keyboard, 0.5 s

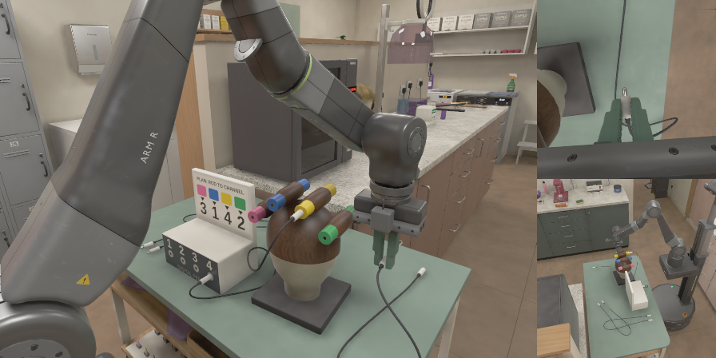R 201 347 523, 1 100 1, 80 0 -60, 10. Base. Camera 1327, -1 34 94, 100 3 0

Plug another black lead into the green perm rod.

> a104 r39 s44 q2 x10
